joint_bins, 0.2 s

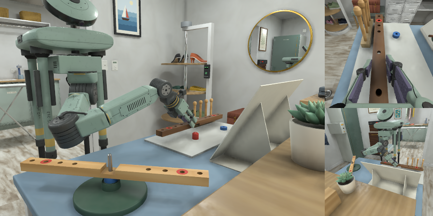R joints 36 76 -75 121 -85 63 -13, 596 335 70, -6 74 -67, 100 8 0, 35. Torso joints 592. Base. Camera 1254 -394 315, -74 64 -19, 65 76 0

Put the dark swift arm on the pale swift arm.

146 137 135 147 119 127 164 2 128 128 128 128
